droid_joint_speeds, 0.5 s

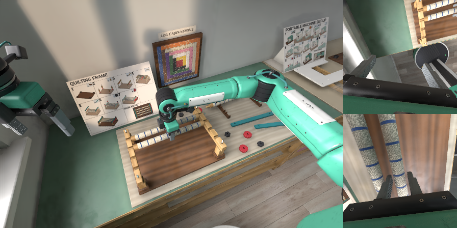R joints 88 32 -88 93 -92 91 -9, 620 -133 118, -1 0 -100, -94 34 1, 35. L joints 120 28 -96 68 112 -107 -3, 664 197 426, 0 0 -100, -71 -71 0, 110. Torso joints 580. Base. Camera 296 112 709, 52 -42 -75, -67 -74 -5

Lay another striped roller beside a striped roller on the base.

[0.14, 0.00, 0.09, -0.01, 0.12, 0.15, 0.00, 0.68, 0.00, 0.00, 0.00, 0.00, 0.00, 0.00, 0.00, 0.00, 0.000, 0.000, 0.000, 0.000]
